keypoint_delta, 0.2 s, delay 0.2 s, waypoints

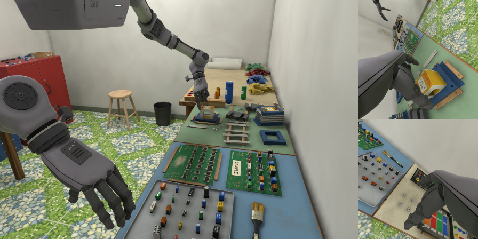R -154 316 343, 0 100 0, 96 0 -26, 96, tips 15 -12 123, 26 105 124, 5 106 125, -16 106 122, -40 102 103. L 126 438 1221, 39 91 -10, 30 -2 95, 71, tips 15 12 123, 26 -104 125, 5 -44 75, -11 -40 70, -27 -37 62. Base. Camera 1316, -1 40 92, 100 2 0

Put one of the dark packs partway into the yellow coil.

R501499500500500499500501499 L503498498496500492500500508t500492501i499505501m500500500r500500497l500499497 B500500500
